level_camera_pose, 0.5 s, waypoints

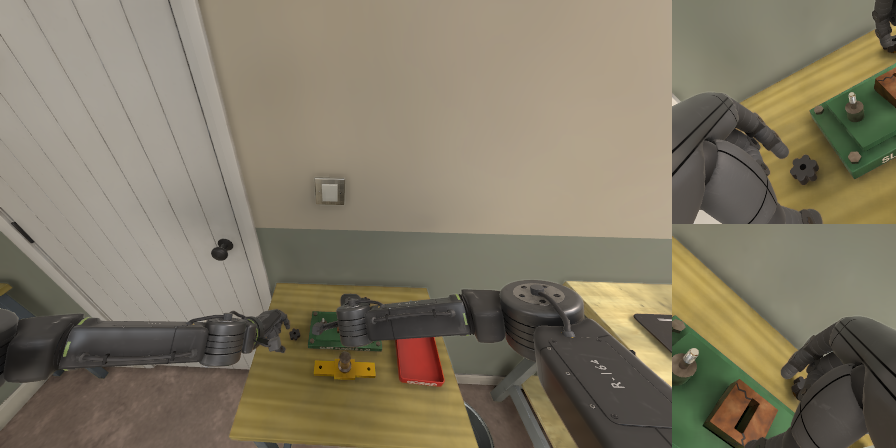R 30 593 373, 0 99 11, 3 -11 99, 35, tips 13 6 105, 13 72 105, 5 36 63, -8 34 55, -18 33 50. L -128 576 310, 31 95 -1, -4 0 -100, 30, tips 13 -10 104, 13 -68 105, 6 -37 63, -8 -34 55, -18 -33 50. Base. Camera 672, 0 59 81, 100 0 0
R507648343500599511503489599035t500500500i500500500m500500500r500500500l500500500 L468644328531595499496500400030t500500500i500500500m500500500r500500500l500500500 B500500500

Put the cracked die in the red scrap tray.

R507655344501599512504488599036t500501500i500499500 Lm500500499r500500499
